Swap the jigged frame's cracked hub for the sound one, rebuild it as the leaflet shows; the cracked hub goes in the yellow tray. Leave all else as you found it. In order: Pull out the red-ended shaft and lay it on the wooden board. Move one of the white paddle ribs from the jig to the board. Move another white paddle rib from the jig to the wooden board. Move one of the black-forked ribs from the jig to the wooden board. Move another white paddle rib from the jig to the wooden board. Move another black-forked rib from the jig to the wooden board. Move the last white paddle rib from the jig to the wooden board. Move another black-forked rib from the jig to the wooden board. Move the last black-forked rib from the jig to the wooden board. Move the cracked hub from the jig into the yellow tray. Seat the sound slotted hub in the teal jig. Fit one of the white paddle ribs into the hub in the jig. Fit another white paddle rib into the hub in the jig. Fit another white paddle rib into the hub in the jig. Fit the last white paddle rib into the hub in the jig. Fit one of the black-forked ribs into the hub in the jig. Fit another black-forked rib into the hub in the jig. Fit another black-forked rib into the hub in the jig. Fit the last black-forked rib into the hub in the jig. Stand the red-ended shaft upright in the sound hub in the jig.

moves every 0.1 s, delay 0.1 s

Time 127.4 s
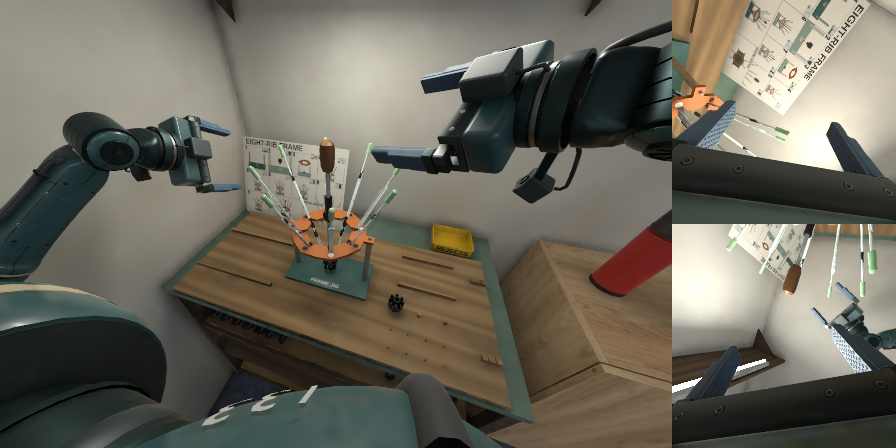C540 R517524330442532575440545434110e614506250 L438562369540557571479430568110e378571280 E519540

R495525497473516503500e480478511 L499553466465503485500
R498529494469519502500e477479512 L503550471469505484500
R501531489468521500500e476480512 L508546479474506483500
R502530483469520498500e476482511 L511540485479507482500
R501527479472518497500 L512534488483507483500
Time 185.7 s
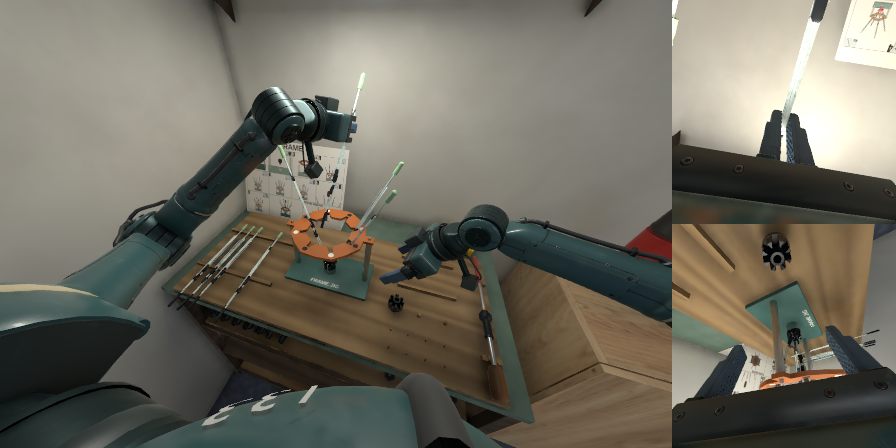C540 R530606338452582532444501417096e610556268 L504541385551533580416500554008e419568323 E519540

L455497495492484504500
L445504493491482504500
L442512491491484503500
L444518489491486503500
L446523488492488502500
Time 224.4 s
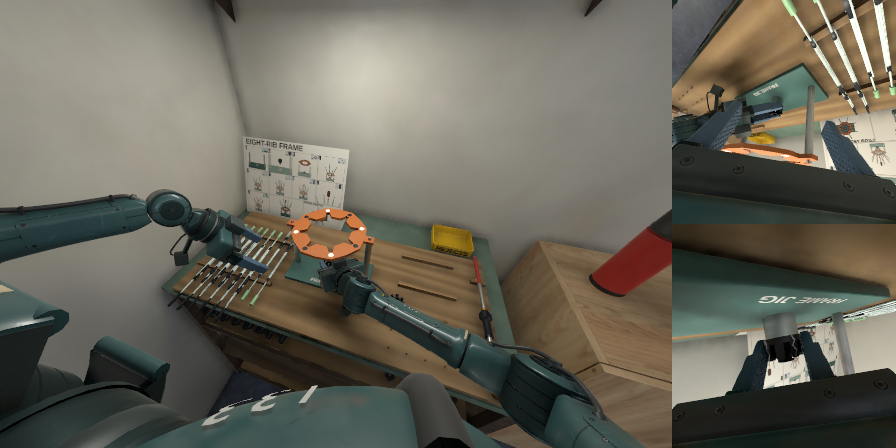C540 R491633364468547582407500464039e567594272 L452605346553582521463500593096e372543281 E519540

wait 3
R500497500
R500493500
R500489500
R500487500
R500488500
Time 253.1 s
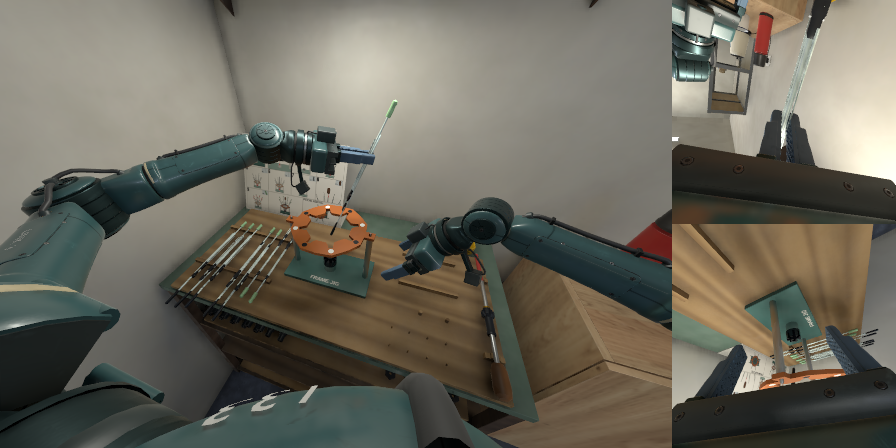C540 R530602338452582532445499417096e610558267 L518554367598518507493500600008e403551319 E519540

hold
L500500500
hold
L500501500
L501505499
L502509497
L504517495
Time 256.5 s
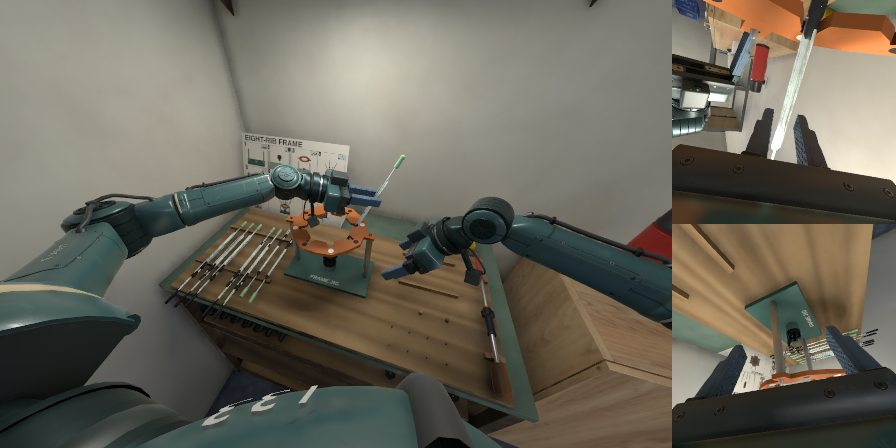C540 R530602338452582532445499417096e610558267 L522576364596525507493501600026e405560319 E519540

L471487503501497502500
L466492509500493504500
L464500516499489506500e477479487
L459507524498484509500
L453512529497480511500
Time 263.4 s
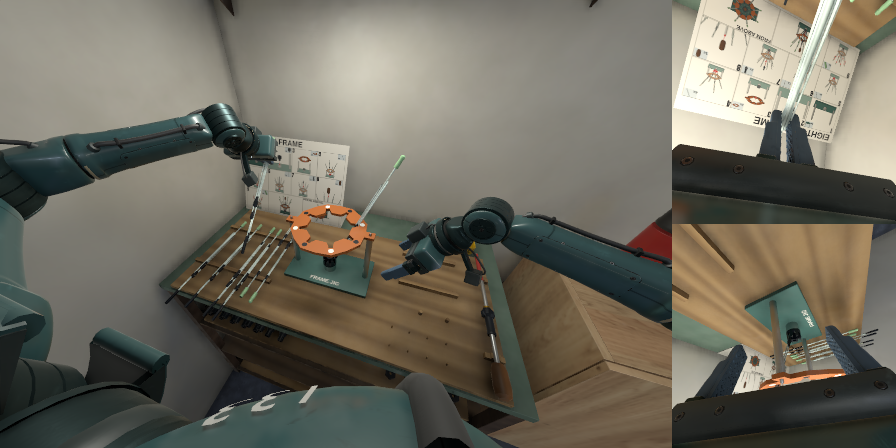C540 R530602338452582532445499417096e610558267 L456561402505560580400500506008e392534311 E519540

L535452498513494500500
L536453496515493500500
L538454494517494500500
L540457491519495501500e530486517
L542464486524496502500e531489516
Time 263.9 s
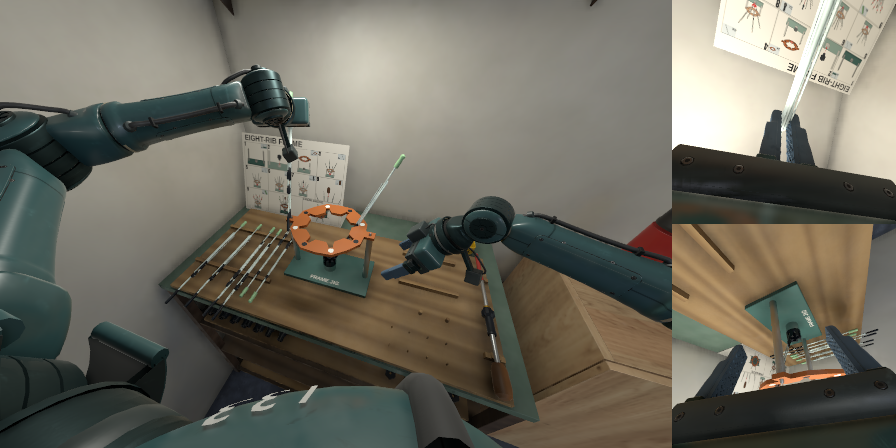C540 R530602338452582532445499417096e610558267 L474539400496536593400499496008e406527321 E519540

L543474482528497502500e533496516
L536495482526498501500e531507515
L527514484521499501500e524512512
L515527490512500501500
L505531497
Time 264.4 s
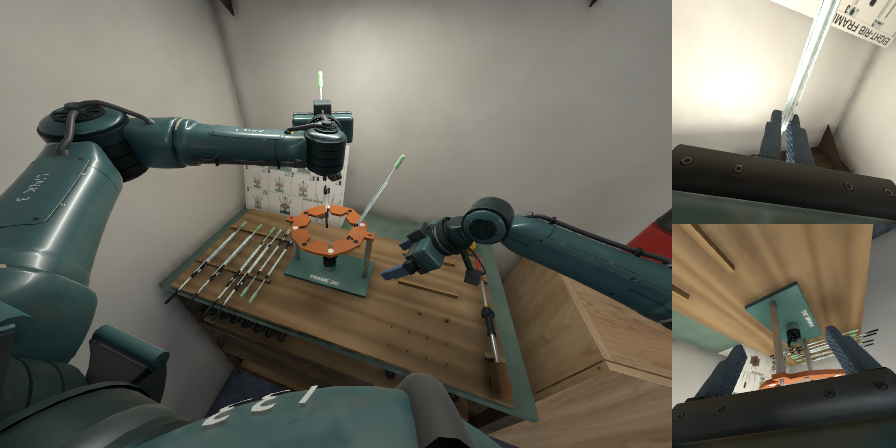C540 R530602338452582532445499417096e610558267 L491538391493496600400500493008e420530328 E519540

L500527500
L499518501
L500509500
L500503500
hold
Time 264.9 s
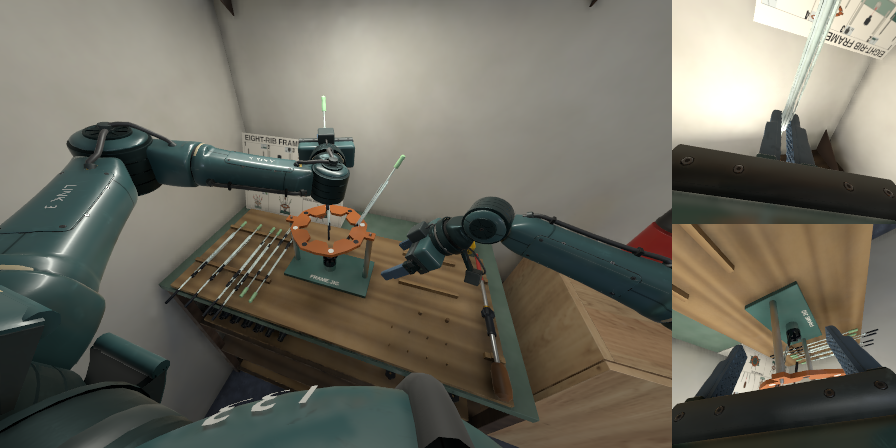C540 R530602338452582532445499417096e610558267 L491547391493496600400500493008e421535328 E519540

hold
hold
hold
L500499500
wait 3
L500504501
L500509502
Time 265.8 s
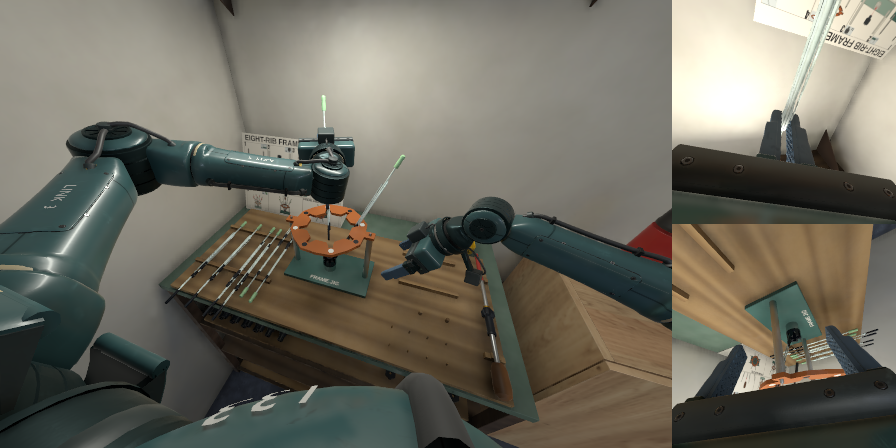C540 R530602338452582532445499417096e610558267 L491547391493496600400500493008e421535328 E519540

L499517503501500500500e502505501
L499523503
L500525502
L500523501
L500518501
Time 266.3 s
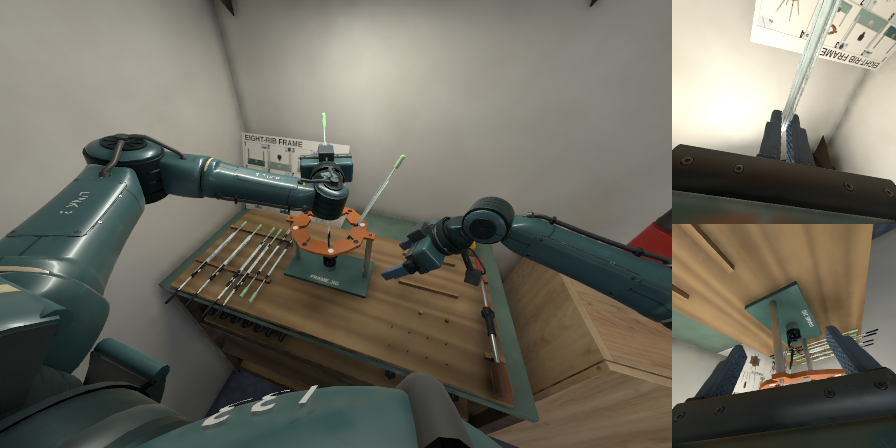C540 R530602338452582532445499417096e610558267 L491558392493495600400500493008e422540329 E519540

L500513501
L500509500
L500507500500500499500
L500504500
L500501500
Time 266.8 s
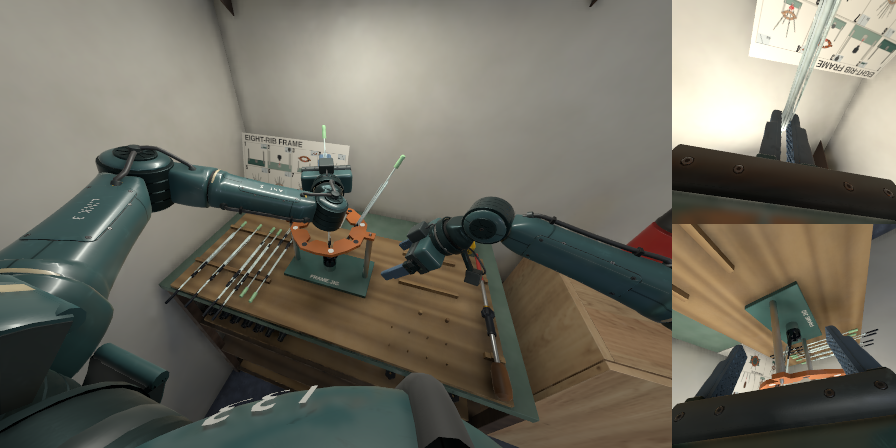C540 R530602338452582532445499417096e610558267 L491563392493495600400501493008e423543329 E519540

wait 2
L499504501e500499500
L499508502498500500500e500500500
L500510506496500500500e500501500
L500509509495500500500e500501500
L499507509496500500500e499499500
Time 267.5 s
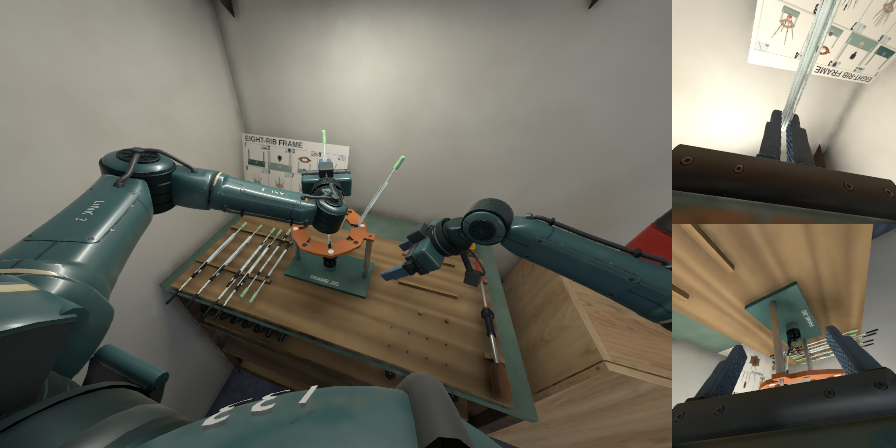C540 R530603338452582532445499417096e610558267 L491567394493498600400501493008e423544329 E519540

L499506507497500500518
L500503504498500500500
L500501502
hold
L499500501500500500500
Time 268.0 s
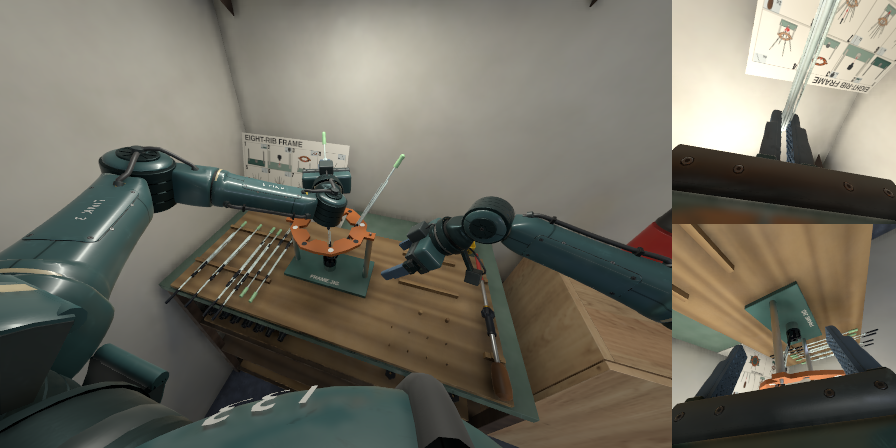C540 R530602338452582532445500417096e610558267 L491568397493503600400501493008e423543329 E519540

hold
L500499499
L501497495
L500496489
L496495480497499500500
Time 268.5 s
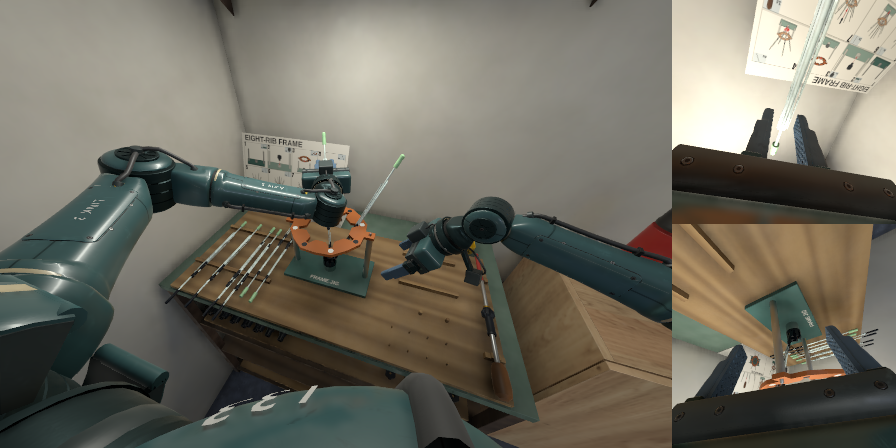C540 R530602338452582532445499417096e610558267 L491567395493503600400501493026e423543329 E519540

L490498475492498500500
L478510480484495499500e483493495
L465523490477492498500
L456532496472491496500
L452537498469492494496
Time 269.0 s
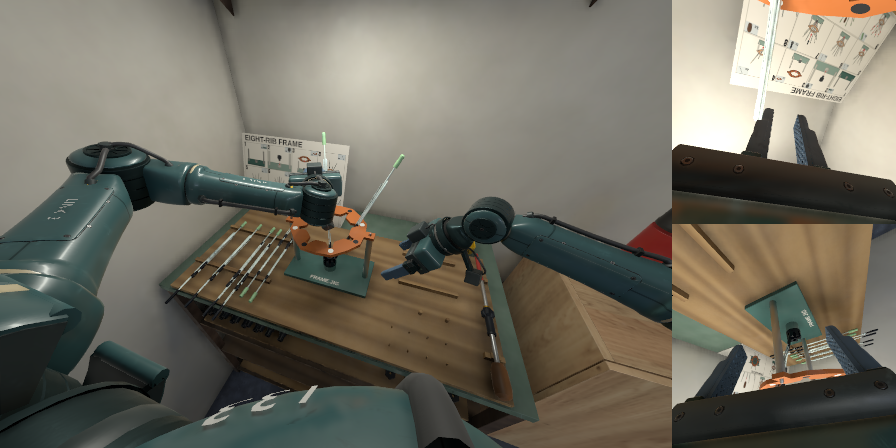C540 R530602338452582532445499417096e610558267 L476575386483536592402500482026e411541325 E519540

L453539498469496494500
L455538498470500494500e464497478
L456538497471504494500
L457537495472509495500
L457537495475512496500
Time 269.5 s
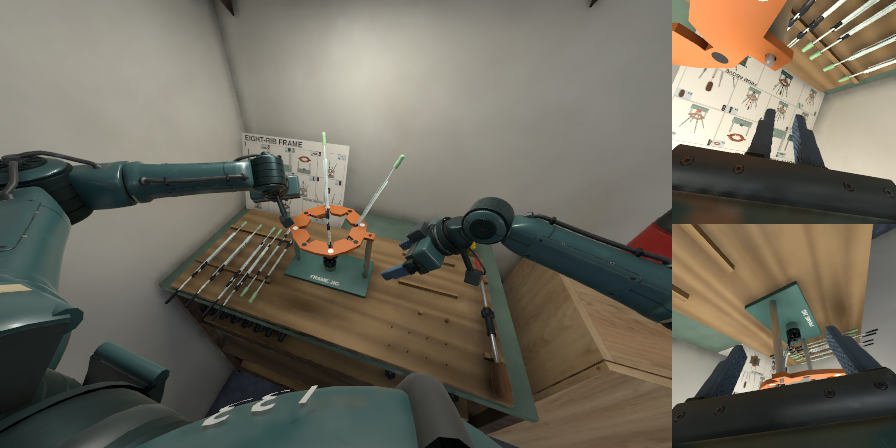C540 R530602338452582532445499417096e610558267 L453594385489577562401499483022e393542312 E519540

L457536496479514497500
L457537495483516499500
L458537495488518501500
L459537496492519502500
L462535498494518501500
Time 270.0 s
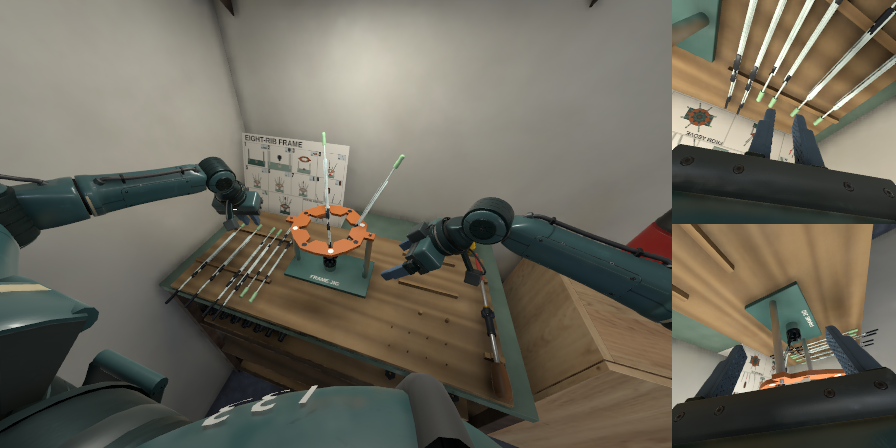C540 R530602338452582532445499417096e610558267 L430614383504594534401500513022e385545304 E519540

L470532500496514501500
L479529502498510501500
L490523503499506501500
L497515503
L500507502
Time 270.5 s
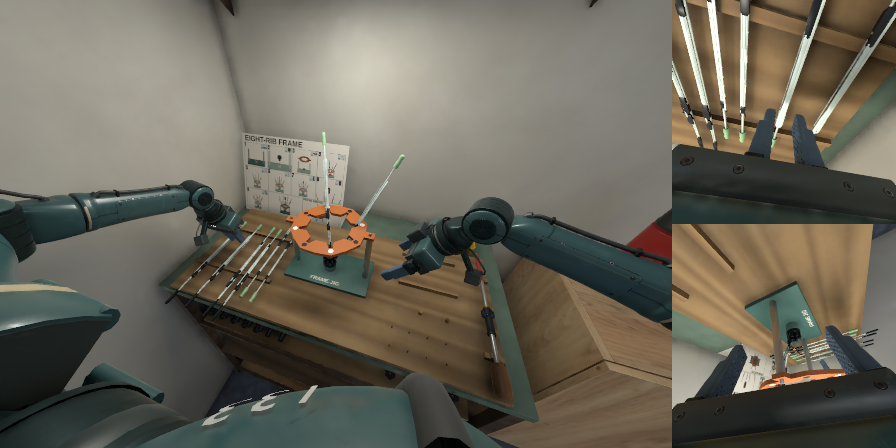C540 R530602338452582532445499417096e610558267 L418630383509596527405500532022e385549304 E519540

hold
L501500500
hold
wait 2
L500504501
L501510503e505500506
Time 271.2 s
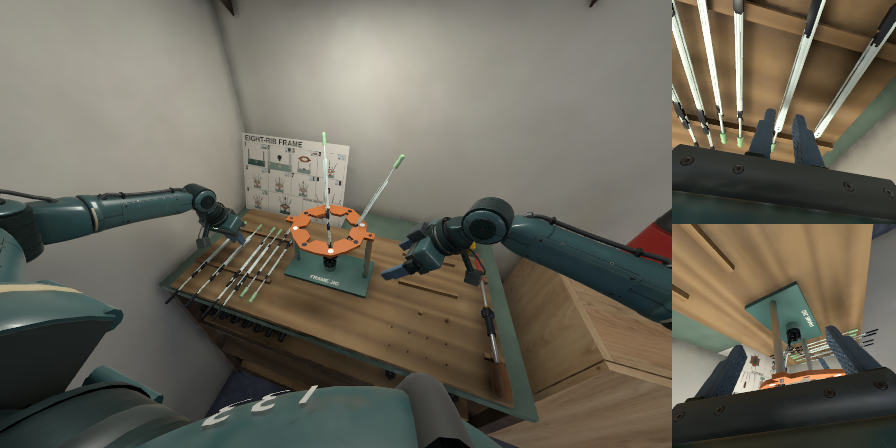C540 R530602338452582532445499417096e610558267 L418631384509596527405500532022e386549305 E519540

L501516505
L500517506
L500514503
L500508502500500500478
L501504501
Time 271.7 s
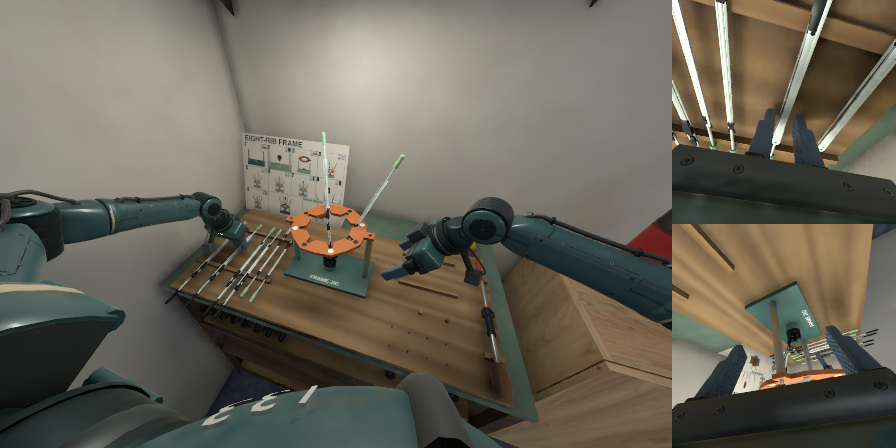C540 R530602338452582532445499417096e610558267 L419639386509596527405500532017e389551308 E519540

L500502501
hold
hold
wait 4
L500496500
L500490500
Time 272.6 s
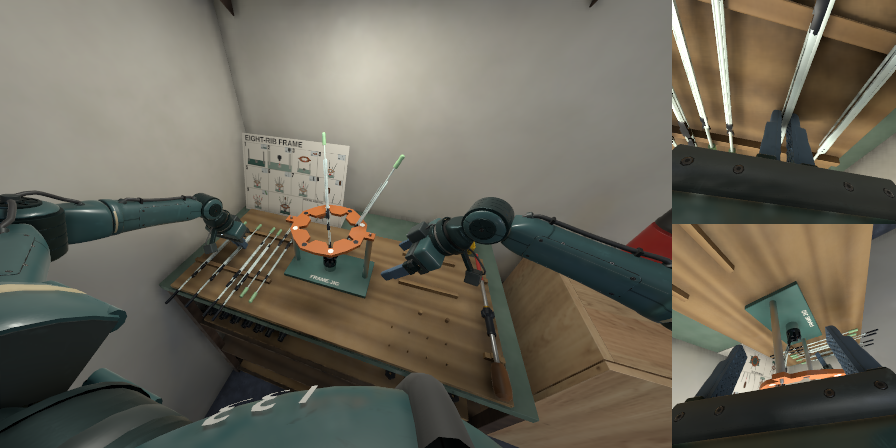C540 R530602338452582532445499417096e610558267 L419639386509596527405500532008e389551308 E519540

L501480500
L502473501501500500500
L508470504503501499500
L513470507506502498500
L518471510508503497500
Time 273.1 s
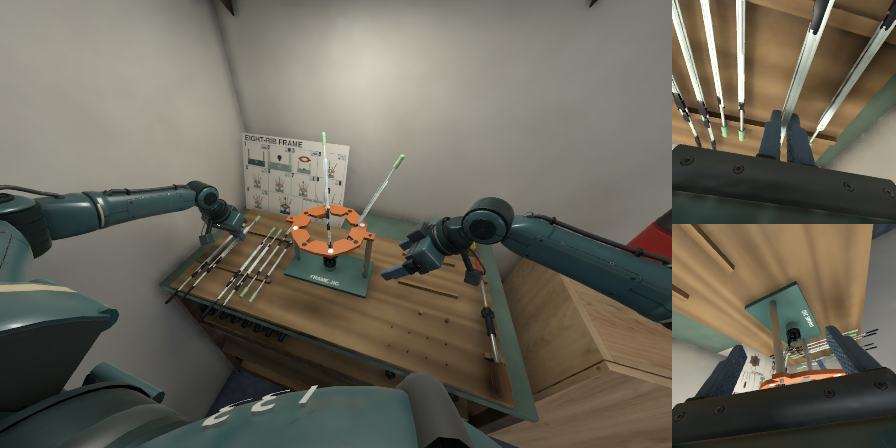C540 R530602338452582532445499417096e610558267 L421626387511595530406500533009e386547305 E519540

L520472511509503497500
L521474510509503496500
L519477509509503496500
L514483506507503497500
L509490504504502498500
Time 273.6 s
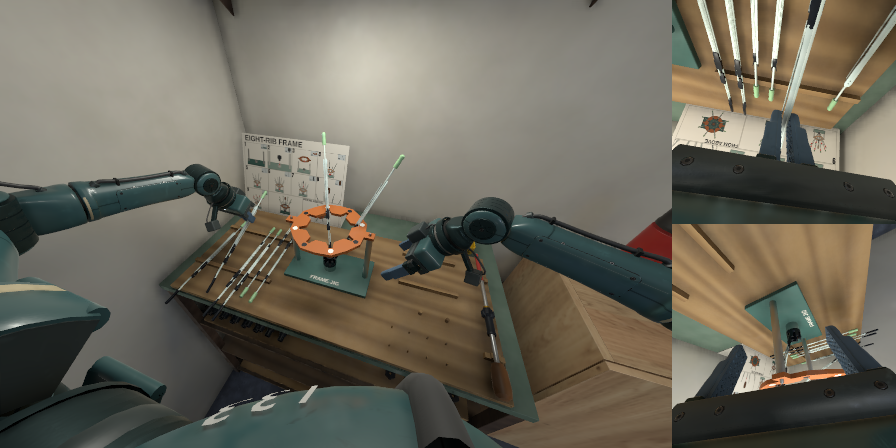C540 R530602338452582532445499417096e610558267 L432612393519587545408500539008e385546304 E519540

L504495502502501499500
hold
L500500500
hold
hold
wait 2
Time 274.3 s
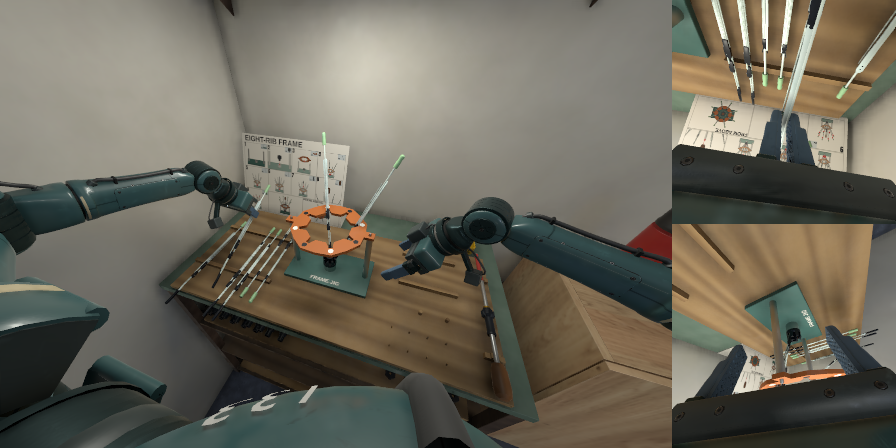C540 R530602338452582532445499417096e610558267 L433611393520586547408500539008e385545304 E519540

L500501499
hold
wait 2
L496504500497499502500
L492509498493498503500
L486516495487497505500e510499512
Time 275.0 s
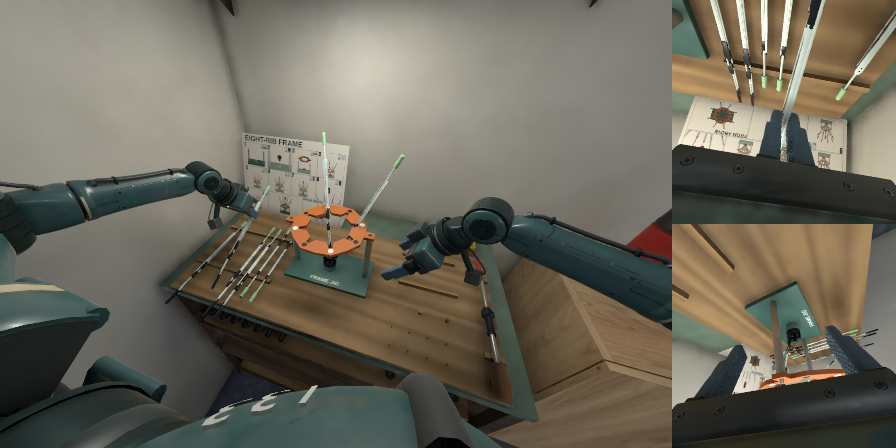C540 R530602338452582532445499417096e610558267 L432612393518588544408500538008e386546305 E519540

L480523491481497507500e515499517
L476527487479496508500
L476530484479496508500
L482531487485498506500
L490530492492499503500
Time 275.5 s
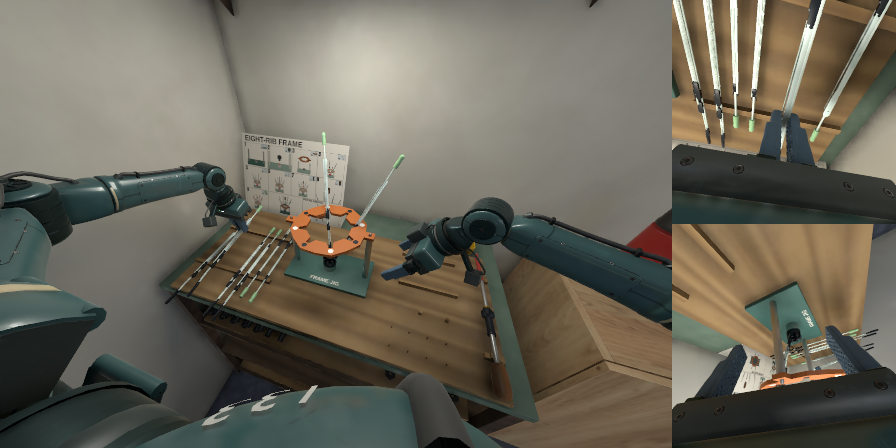C540 R530602338452582532445499417096e610558267 L420628386504599510405500533008e394548313 E519540

L495528496
L499524499
L500518501
L500511501
L500505500
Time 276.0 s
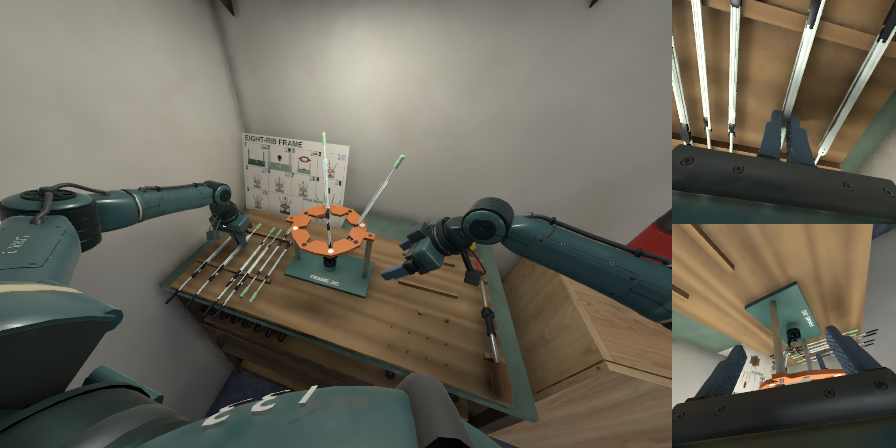C540 R530602338452582532445499417096e610558267 L419638385503600508405500532008e397553315 E519540

hold
hold
L500502500500500500514
L499500500
hold
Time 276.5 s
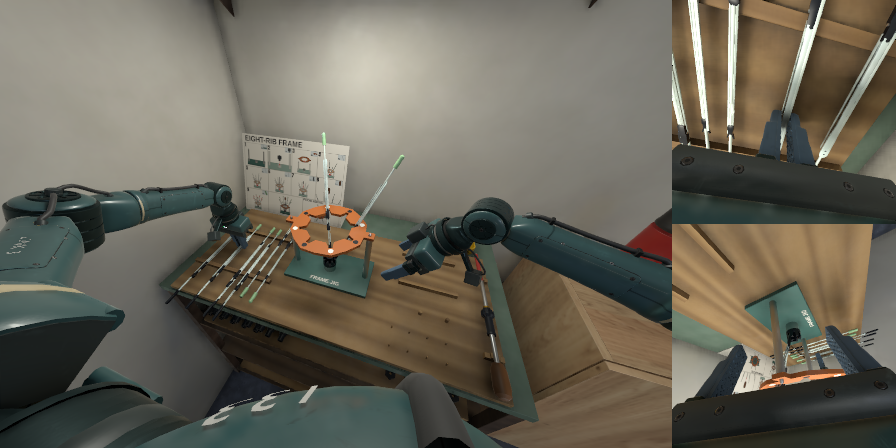C540 R530602338452582532445499417096e610558267 L419639385502600507405500532017e397553315 E519540

hold
hold
L500499501
L500497500503500499500
L500493499506500498500
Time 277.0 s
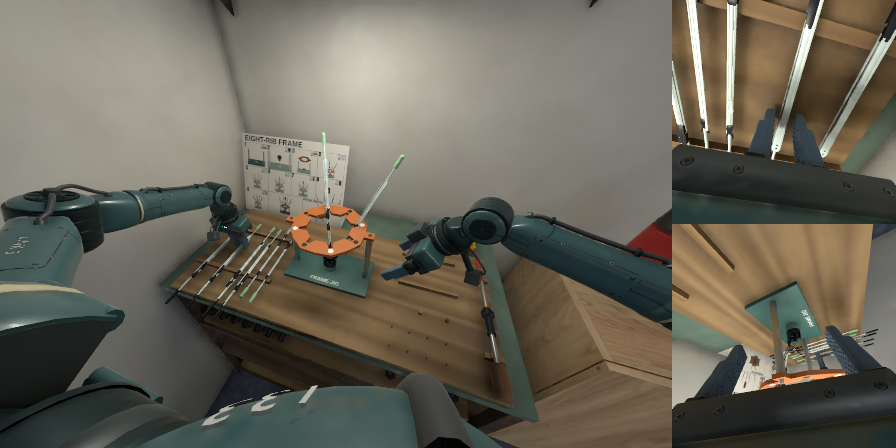C540 R530602338452582532445499417096e610558267 L419638385503600509405500532022e396553314 E519540

L499488497509500497500
L499484496512500496500
L499486496510500496500
L500491497507500497500
L501496499
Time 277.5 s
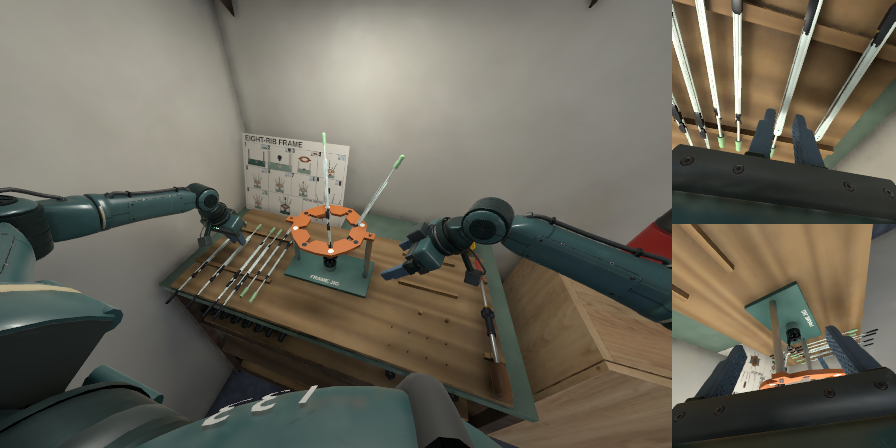C540 R530602338452582532445499417096e610558267 L418631383509596527405500532022e386549305 E519540

L500499500501500500500
L500500500
hold
L500501500
L500505501
L501510503
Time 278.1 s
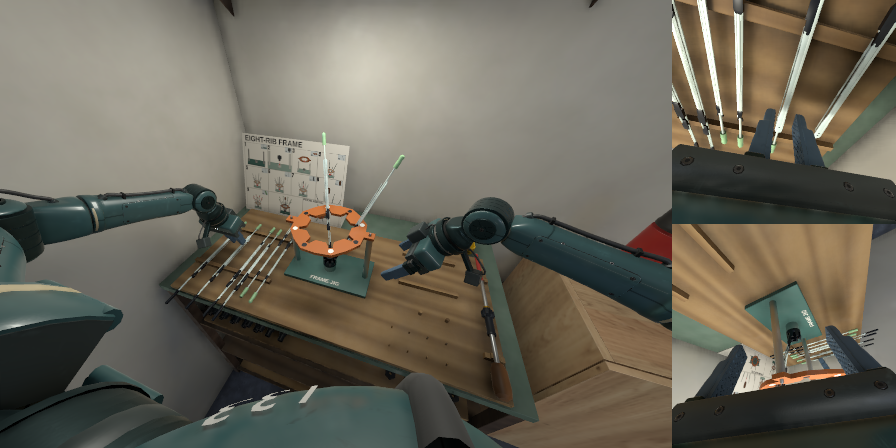C540 R530602338452582532445499417096e610558267 L418631384509596527405500532022e386549305 E519540

L501515504
L500517505e508503508
L500514504
L500508503500500500478
L500505501
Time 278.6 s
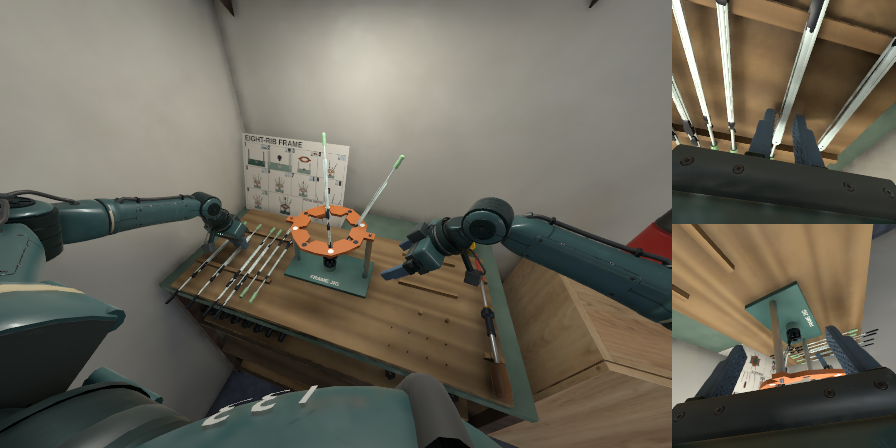C540 R530602338452582532445499417096e610558267 L419639386509596527405500532016e390551308 E519540

L500502501
hold
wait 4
L500500500
L500496500
L500491500
